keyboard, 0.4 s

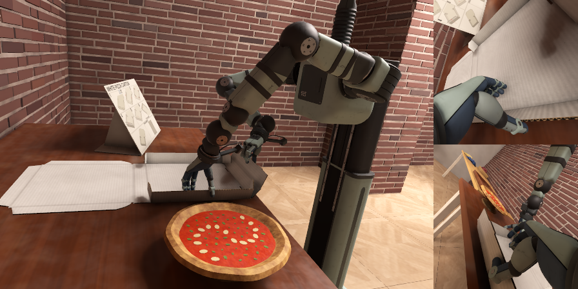R 145 336 916, -19 90 -38, -43 -43 -79, 32, tips 14 8 91, 13 69 91, 5 36 62, -9 33 56. L -7 382 780, 16 97 -18, 71 -24 -66, 76, tips 12 5 104, 18 -86 105, 4 -81 105, -10 -84 102. Base. Camera 1207, 3 29 96, 99 -10 0

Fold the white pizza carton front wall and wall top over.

R> a23 r5 s6 i6 e5 l3 x2 L> d5 w7 q12 z3 index -1 2 0 middle -1 -2 0
